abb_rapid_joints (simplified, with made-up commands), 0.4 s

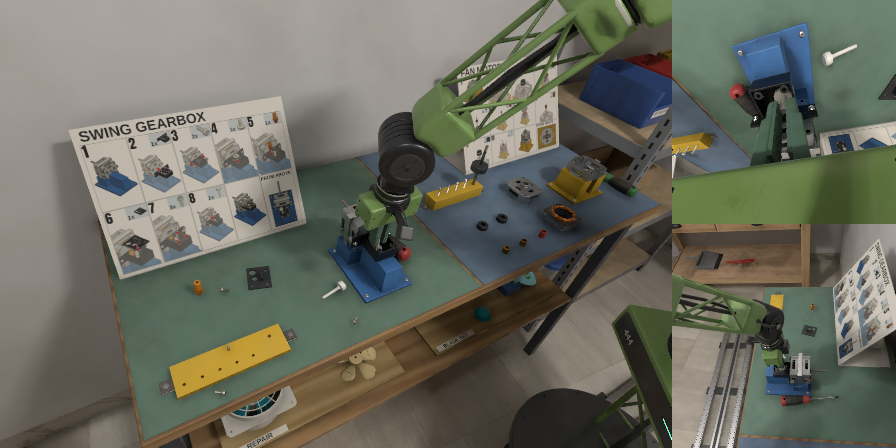R joints 3 29 113 -12 35 58, 764 -65 102, 6 -12 -99, 79 62 -3, 8. Torso joints 562. Base. Camera 794 536 680, 7 -74 -67, -98 -16 8
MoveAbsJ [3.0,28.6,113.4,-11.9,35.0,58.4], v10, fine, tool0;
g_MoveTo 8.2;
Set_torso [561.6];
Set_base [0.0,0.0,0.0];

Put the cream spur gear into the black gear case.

MoveAbsJ [3.0,28.9,113.6,-12.0,34.5,58.5], v10, fine, tool0;
g_MoveTo 0.0;
